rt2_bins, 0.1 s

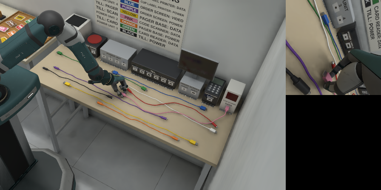R 416 472 867, 47 -3 -88, 7 100 0, 6, tips 15 30 125, 16 59 126, 7 44 68. Base. Camera 946 -459 2039, -27 62 -74, 88 47 6

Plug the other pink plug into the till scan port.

0 128 128 129 130 139 117 255 128 128 128 128 128 128 128 128 128 128 128 128
